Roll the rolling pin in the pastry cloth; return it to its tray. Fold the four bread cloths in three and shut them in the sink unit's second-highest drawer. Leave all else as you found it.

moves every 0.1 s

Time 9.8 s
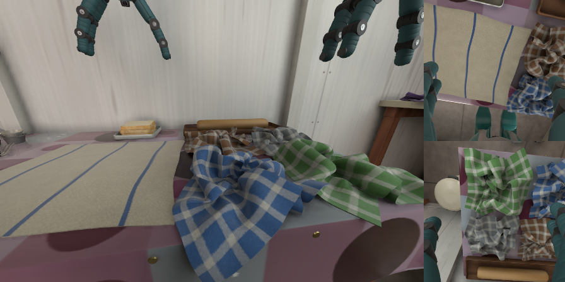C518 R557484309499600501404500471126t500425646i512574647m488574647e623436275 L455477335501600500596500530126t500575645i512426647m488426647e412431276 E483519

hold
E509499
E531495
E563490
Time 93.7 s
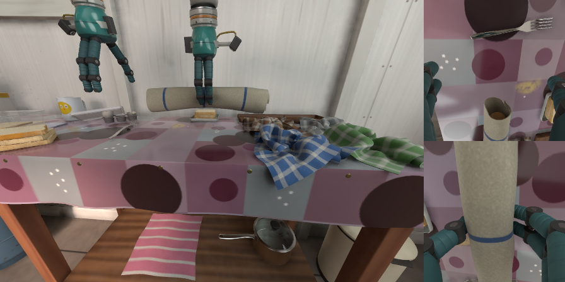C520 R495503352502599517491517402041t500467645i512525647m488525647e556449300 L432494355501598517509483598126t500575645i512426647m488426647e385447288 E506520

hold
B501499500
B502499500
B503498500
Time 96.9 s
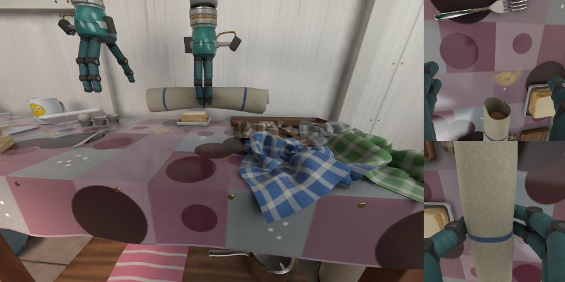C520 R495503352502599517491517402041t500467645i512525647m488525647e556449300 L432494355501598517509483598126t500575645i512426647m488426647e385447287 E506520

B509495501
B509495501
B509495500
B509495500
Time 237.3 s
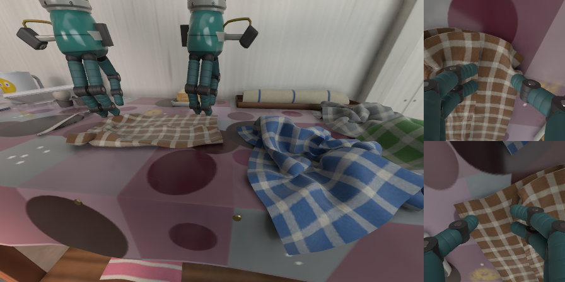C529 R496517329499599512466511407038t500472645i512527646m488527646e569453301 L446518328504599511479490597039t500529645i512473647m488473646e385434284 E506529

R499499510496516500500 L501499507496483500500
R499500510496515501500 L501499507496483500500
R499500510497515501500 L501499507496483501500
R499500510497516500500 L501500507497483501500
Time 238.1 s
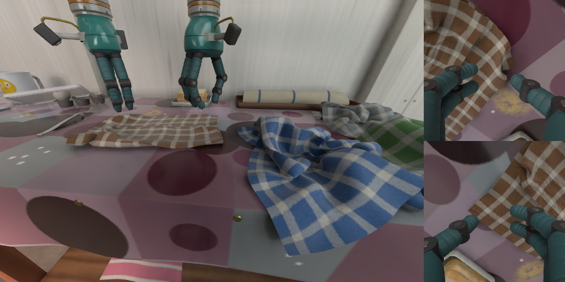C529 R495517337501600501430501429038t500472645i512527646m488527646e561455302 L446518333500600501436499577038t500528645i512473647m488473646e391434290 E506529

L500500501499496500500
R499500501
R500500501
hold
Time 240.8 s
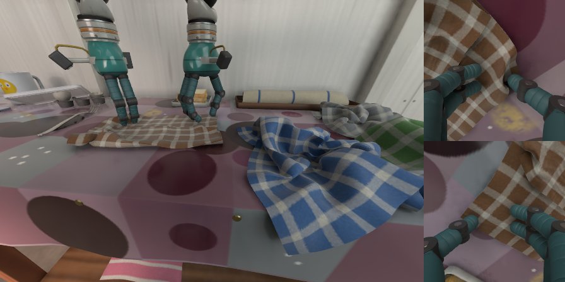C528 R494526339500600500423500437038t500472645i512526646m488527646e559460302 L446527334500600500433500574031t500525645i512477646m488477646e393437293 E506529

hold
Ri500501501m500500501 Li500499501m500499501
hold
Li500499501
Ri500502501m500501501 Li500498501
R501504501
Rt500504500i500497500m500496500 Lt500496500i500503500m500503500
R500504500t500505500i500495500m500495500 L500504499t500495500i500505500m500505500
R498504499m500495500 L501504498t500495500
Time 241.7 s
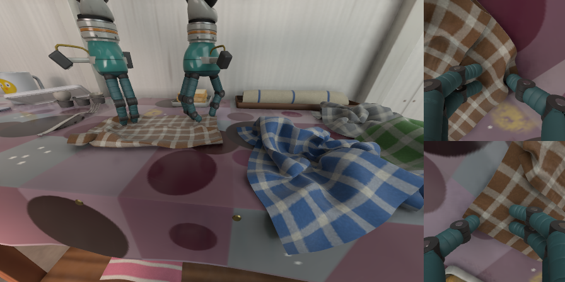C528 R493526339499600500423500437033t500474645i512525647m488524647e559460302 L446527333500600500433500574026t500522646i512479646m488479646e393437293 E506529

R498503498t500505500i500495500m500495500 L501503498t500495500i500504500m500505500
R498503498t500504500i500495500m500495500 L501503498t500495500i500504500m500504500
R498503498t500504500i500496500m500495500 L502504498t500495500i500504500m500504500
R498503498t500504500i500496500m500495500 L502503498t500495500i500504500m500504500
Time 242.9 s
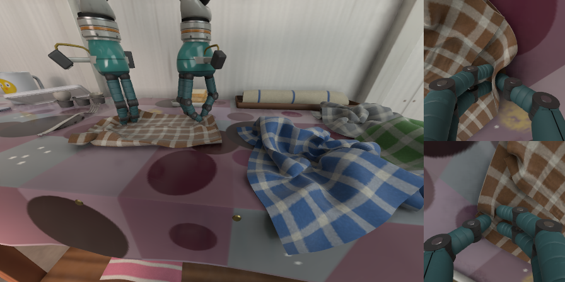C528 R491526337500600501423500437005t500488645i512510647m488510647e557460302 L448527332500600501433500574000t500508646i512491647m488491647e393437293 E506529

Rt500505500i500495500m500494500 L499505500t500500499
Rt500505500i500494500m500494500 Lt500492496i500506497m500507497
Rt500504500 Lt500478489i500516492m500516492
Rt500505500i500494500m500494500 Lt500467480i500524486m500525486
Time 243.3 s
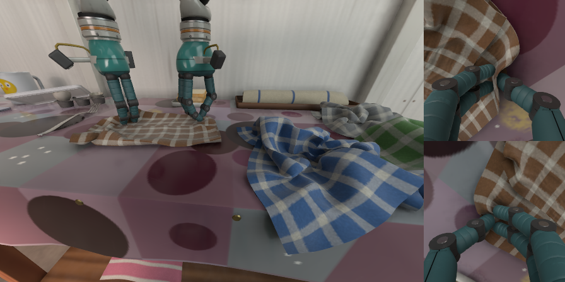C528 R490526337499600501423500437000t500492646i512506647m488505647e557460302 L449527332500600501433500574000t500509646i512493647m488492647e393437293 E506529

Rt500505500i500499499m500495499 Lt500465476i500528484m500528484
Rt500506500i500499499 Lt500465476
Rt500508496i500491496m500492496
Rt500520488i500480491m500482490
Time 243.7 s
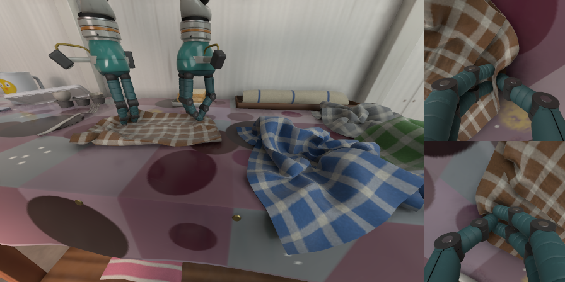C528 R491526337499600501423500437000t500496645i512505647m488503647e557460302 L448527332500600501433500574000t500508646i512493647m488492647e393437293 E506529

Rt500529479i500471485m500473484
Rt500528479i500473484m500474484
Ri500476485
R501499501 L499501500
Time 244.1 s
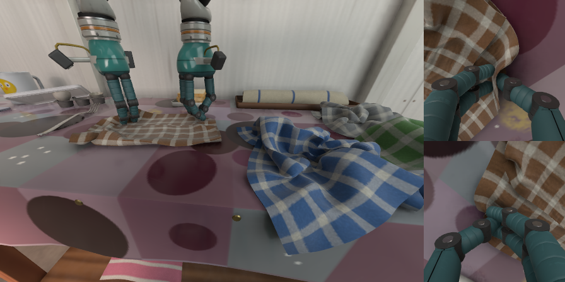C528 R491526337500600500423500437000t500500643i512498645m488497645e557460302 L448527332500600500433500574000t500508646i512493647m488492647e393437293 E506529

R500495500i500478486 L499497499
R499491499t500523482m500482488 L499493498
R499489496t500518486i500485490m500487491 L499490496
R500489493i500485490 L499490495
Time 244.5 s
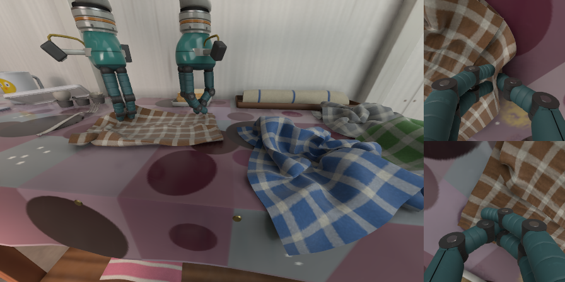C528 R491522335500600500423500437000t500508639i512493642m488490641e558458302 L448524330500600500433500574000t500508646i512493647m488492647e392436292 E506529

R500490492t500518486i500483490 L500492494
R500494495t500517488 L500496496
Rt500486508i500512505m500514506
L500500500
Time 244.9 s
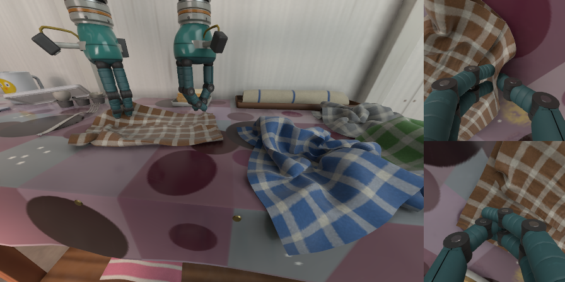C528 R491520334500600500423500437000t500508639i512494643m488492642e559457302 L448522329500600500433500574000t500508646i512493647m488492647e391435290 E506529

hold
Rm500510504
Rt500487505
Ri500508503
R499501500m500510504
Rt500487506i500509504
Rm500511504
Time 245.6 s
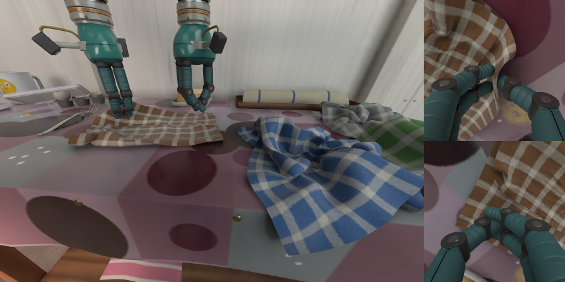C528 R491520334500600500423500437000t500507639i512497644m488494643e558457302 L448522329500600500433500574000t500508646i512493647m488492647e391435290 E506529

Rt500486506
Ri500510504
Rm500512505
Rt500486505
hold
Ri500511504
Rt500486506i500512505
Rm500513506
hold
Rt500486505
Rt500485505
hold
Rm500514506
hold
Rt500486505
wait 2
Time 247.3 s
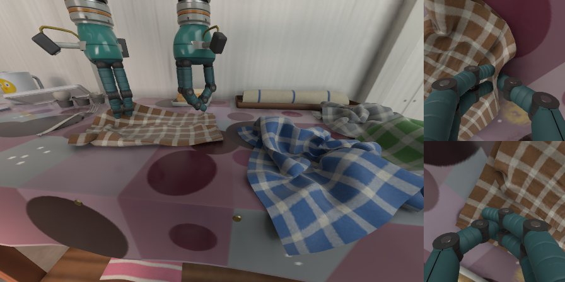C528 R491520334500600500423500437000t500503637i512493642m488491641e558457302 L448522329500600500433500574000t500508646i512493647m488492647e391435290 E506529

Ri500513506m500514506
Rt500487504
hold
Rt500487504
Rt500488504i500513506m500514507
R500500501500499500500t500488504i500515506m500515507
R501500501500497500500t500480505i500522507m500523508
R501500501500493500500t500471506i500529508m500531508
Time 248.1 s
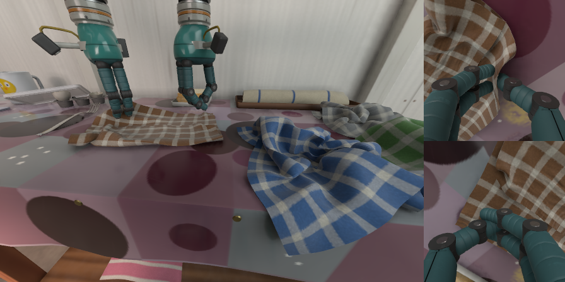C528 R491520334500600500425500434000t500501636i512492640m488491641e558457302 L448522329500600500433500574000t500508646i512493647m488492647e391435290 E506529

R502500503500488500500t500466506i500535508m500536508
R503500504500485500500
R503500504500484500500t500469507
R502500503500484500500t500485503i500520503m500520503
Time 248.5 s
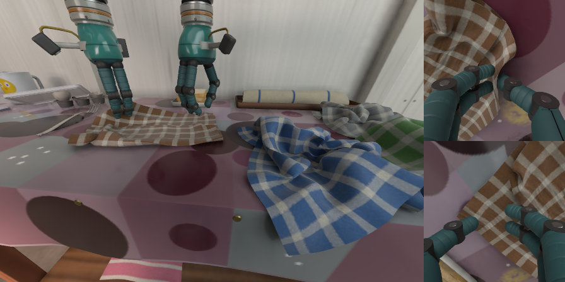C528 R492520336500600500442500419036t500470642i512523648m488523649e559458302 L448522329500600500433500574000t500508646i512493647m488492647e391435290 E506529

R502500503500484500500t500498501i500507500m500507500
R503500504500484500500t500502501m500502499
R503500504500484500500t500503501i500500499
R502500504500484500500t500502501m500499499e500497500
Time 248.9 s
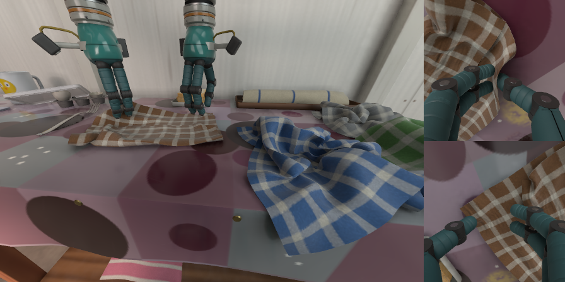C528 R493520337500600500463500407039t500471643i512527648m488527648e559458302 L448522329500600500433500574000t500508646i512493647m488492647e391435290 E506529

R502499503500484500500t500502501i500499499
R502499503500484500500t500502501
R502499504500485500500i500499500
R503500504500485500500t500501501
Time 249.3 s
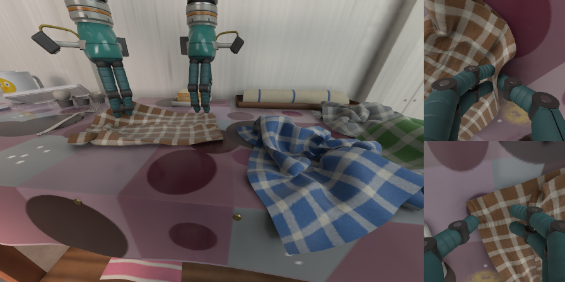C528 R494519339499600500486500401036t500473644i512526647m488526647e559458302 L448522329500600500433500574000t500508646i512493647m488492647e391435290 E506529

R503500503500484500500
R502500503500486499500m500499500
R501500503500489499500t500501501
R500500502500493500500
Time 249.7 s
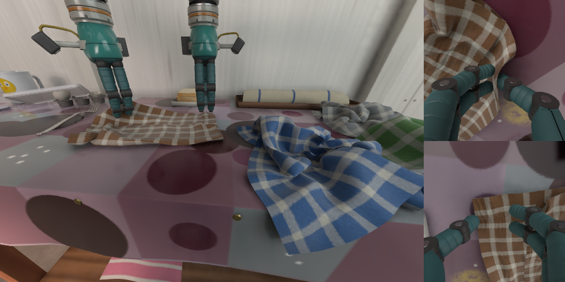C528 R495519340500600500506500400035t500473645i512526647m488525647e559458302 L448522329500600500433500574000t500508646i512493647m488492647e391435290 E506529

Ri500499499
R501500500
R501500500500500500500
hold
hold
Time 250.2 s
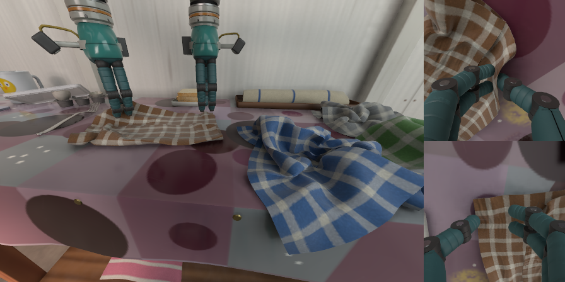C528 R495519340500600500507500400034t500474646i512525646m488525647e559458302 L448522329500600500433500574000t500508646i512493647m488492647e391435290 E506529

R499502499
R499505498
R499508496
R499510496
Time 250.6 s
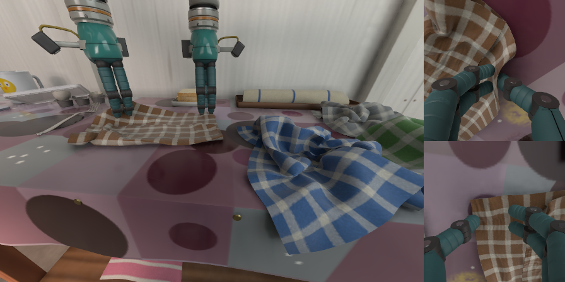C528 R495521339500600500507500400034t500474646i512525646m488525647e560459302 L448522329500600500433500574000t500508646i512493647m488492647e391435290 E506529

R499509497
R499506498
hold
R500501499
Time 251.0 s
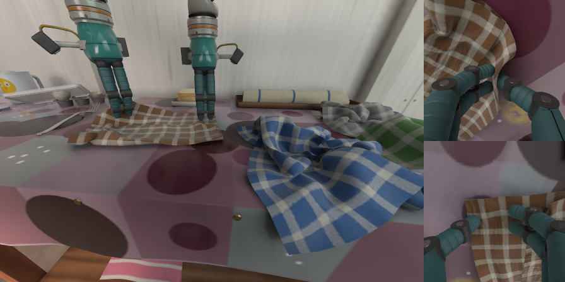C528 R494524338500600500507500400034t500474646i512525646m488525647e560461302 L448522329500600500433500574000t500508646i512493647m488492647e391435290 E506529

hold
hold
hold
R500501500
R500502500
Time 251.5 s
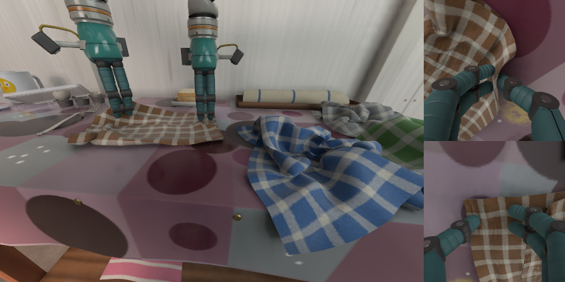C528 R494524338500600500507500400034t500474646i512525646m488525647e560461302 L448522329500600500433500574000t500508646i512493647m488492647e391435290 E506529

R500503500
R500503500
R500503500
R500504500
hold
Rm500500499
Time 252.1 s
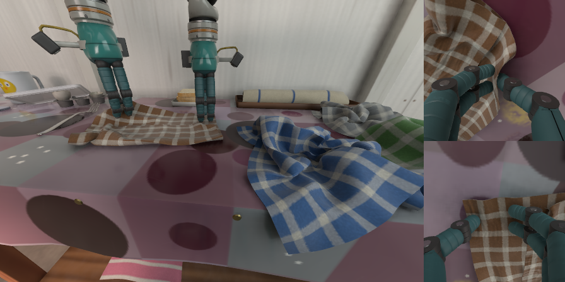C528 R494525338500600500507500400034t500474646i512525646m488525647e560462302 L448522329500600500433500574000t500508646i512493647m488492647e391435290 E506529

R500503500
hold
Ri500501501
Rm500500501
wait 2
Rt500505500i500495500m500495500
R500503498
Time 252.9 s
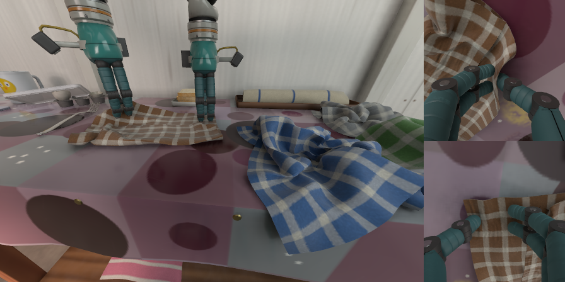C528 R494525338500600500507500400030t500476646i512523646m488523647e560462302 L448522329500600500433500574000t500508646i512493647m488492647e391435290 E506529

Rt500505500i500495500m500495500
R500503498t500505500i500495500m500495500
R501503497t500505500i500496500m500495500
R501503497t500505500i500496500m500495500
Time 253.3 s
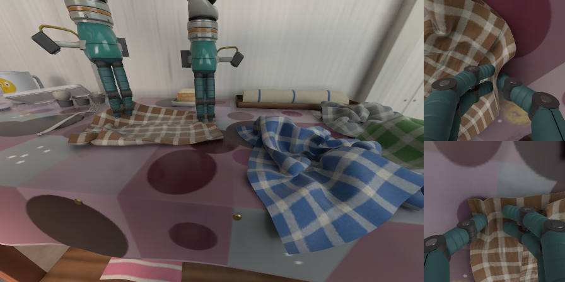C528 R494525337500600500507500400018t500482645i512517646m488517646e560462302 L448522329500600500433500574000t500508646i512493647m488492647e391435290 E506529

R500503497t500505500i500496500m500495500
R500503497t500504500i500496500m500496500
Rt500504500i500496500m500496500
R500503498t500504500i500496500m500496500
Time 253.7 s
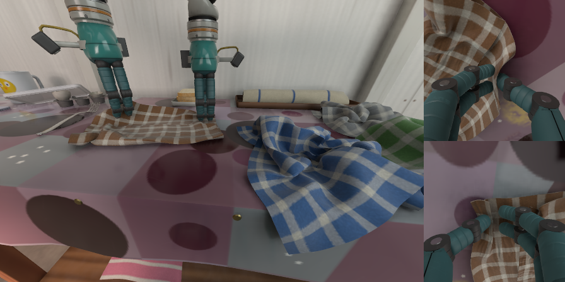C528 R494525336500600500507500400008t500487645i512513646m488512646e561462302 L448522329500600500433500574000t500508646i512493647m488492647e391435290 E506529

R500503497t500504500i500496500m500496500
Rt500504500i500496500m500496500
Rt500504500i500496500m500496500
Rt500504500i500496500m500495500
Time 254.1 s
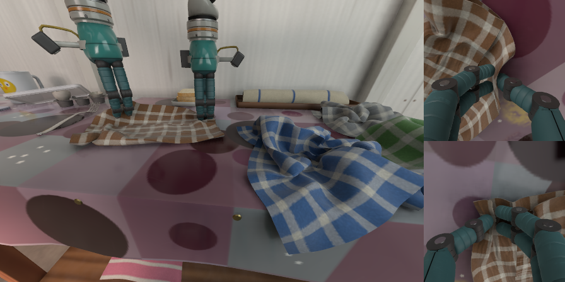C528 R494525336500600501507501400001t500490645i512509646m488509647e561462302 L448522329500600500433500574000t500508646i512493647m488492647e391435290 E506529

R501504500t500505500i500496500m500495500
Rt500499500i500496500m500495500
Rt500499500i500495500m500494500
R501504499i500494500m500494500
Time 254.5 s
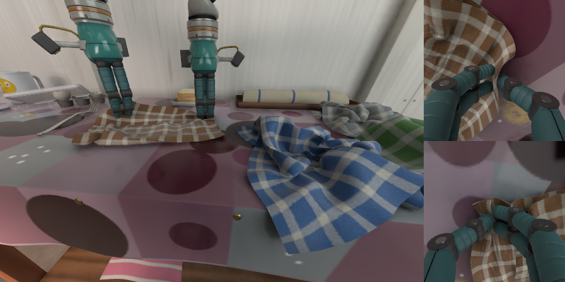C528 R494525336500600500507500400000t500490646i512506647m488505647e561462302 L448522329500600500433500574000t500508646i512493647m488492647e391435290 E506529

Ri500494500
Rt500507497i500495497m500494497
Rt500521490i500486492m500485492
Rt500532481i500477486m500476485
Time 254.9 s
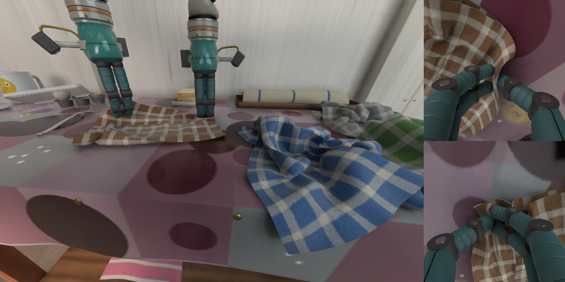C528 R494525336500600501507501400000t500491645i512503646m488502647e561462302 L448522329500600500433500574000t500508646i512493647m488492647e391435290 E506529

Rt500533478i500475485m500474484
Ri500476486
hold
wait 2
Le495510500
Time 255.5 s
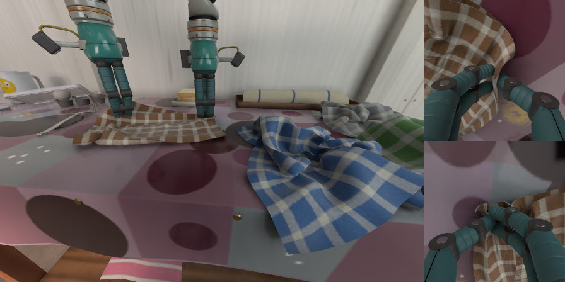C528 R494525336500600501507501400000t500493645i512501645m488501646e561462302 L448521329500600500433500574000t500508646i512493647m488492647e391435290 E506529

Le491519500
R500503500 L500501500e491520500
Le494519501
Le493520500
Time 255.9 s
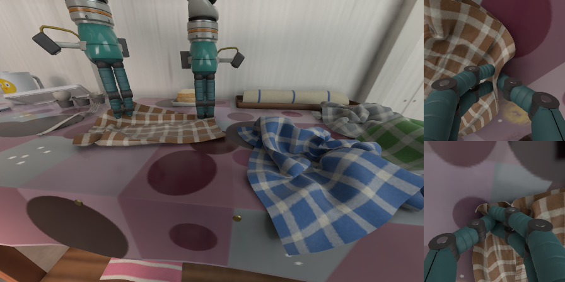C528 R494526336500600500507500400000t500493645i512501645m488501646e561462302 L448522329500600500433500574000t500508646i512493647m488492647e388443291 E506529

Le494519500
Le495519501
Re500501500 Le496519500
Le497520500
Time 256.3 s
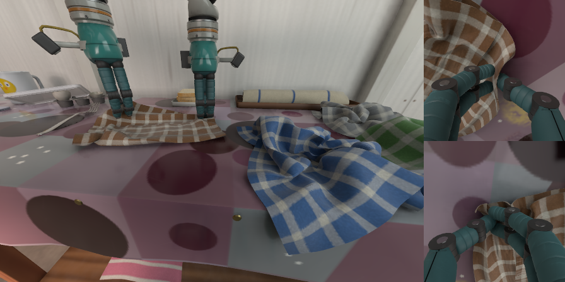C528 R494526336500600500507500400000t500493645i512501645m488501646e561462302 L448522329500600500433500574000t500508646i512493647m488492647e385452291 E506529

L501500501e498521501
Le497522500
Le498523500
Le499522500
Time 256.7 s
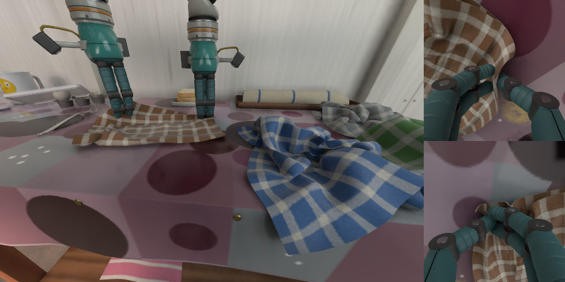C528 R494526336500600500507500400000t500493644i512501645m488501646e561462302 L448521329500600500433500574000t500508646i512493647m488492647e384462291 E506529

Le500523500
R501500499500499500500 L500501499500502500500
R501496498502499500500 L501500499500504500500e499506499
R500491495504500500500 L501499498501508500500
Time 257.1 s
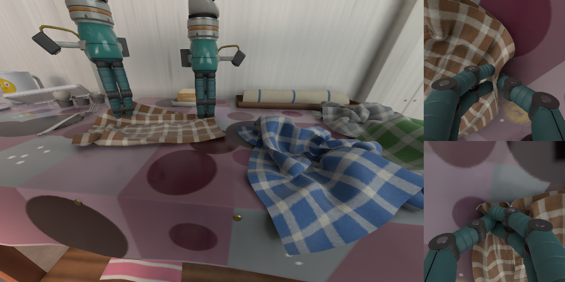C529 R495524335500600503508503400000t500493644i512501645m488501646e562461302 L448522329500600500436500577000t500508646i512493647m488492647e384468290 E506529

R500486494506500500500 L501499497502512501500
R500488492507500501500 L501499496503514501500
R501492491507500501500 L501500495504515501500
R501494491507500500500 L501500495505515501500
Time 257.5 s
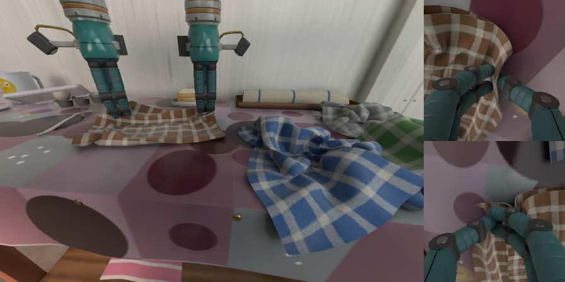C528 R495520332499599513508513401000t500493644i512501645m488501646e566458301 L448521327499600506454494589000t500508646i512493647m488492647e383468290 E506529

R500495491507500500500 L501499495505515501500
R500496491507500501500 L500499495506516502500
R501497490507500501500 L500500495506516502500
R501498490506500501500 L500500495505515502500
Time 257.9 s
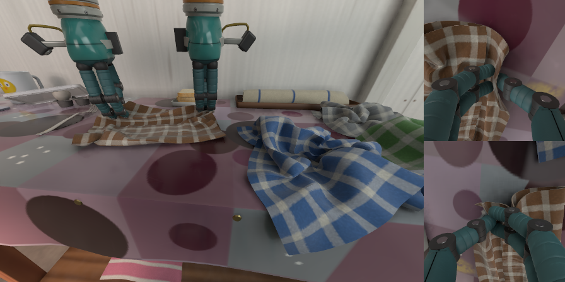C528 R495518328498597523507523403000t500493644i512501645m488501646e569455301 L448521325498599514474486595000t500508646i512493647m488492647e381467287 E506529

R500499491506500500500 L501500495505515502500
R501500491506500500500 L500501495506516502500
R501501490506500500500 L499501494506516502500
R501501491506500501500 L500500494505515502500
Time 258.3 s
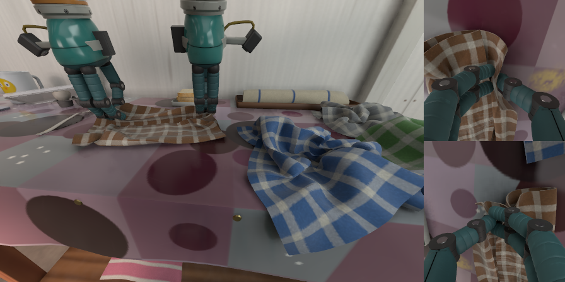C528 R495518324498595532507532406000t500493644i512501645m488501646e571454301 L449521323499597522497478597000t500508646i512493647m488493647e379466285 E506529

R501500491506500501500t500530480 L500500494505515502500
R501501491506500500500 L500501494506516501500
R500502490506500500500e498496500 L499501494506516501500
R500503490506500500500 L499500494506515501500
